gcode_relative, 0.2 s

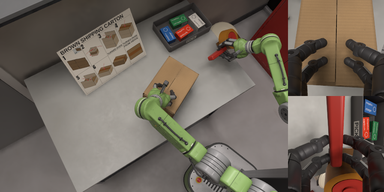R 568 -363 1000, 62 11 -77, 77 -27 58, 15, tips 19 -16 144, 18 16 145, -18 15 145, -18 -16 145. L 641 37 1065, 8 -64 -77, -99 -13 0, 30, tips 18 23 146, 18 -23 147, -18 -23 147, -18 23 147. Base. Camera 489 394 2076, 20 -26 -94, -76 -65 2

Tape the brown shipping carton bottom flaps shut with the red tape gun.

T1 G91 G1 X16.8 Y3.7 Z15.6 A13.1 B-4.2 C-12.4 S0.7
T2 G91 G1 X0.0 Y0.0 Z0.0 A0.0 B0.0 C0.0 S29.9
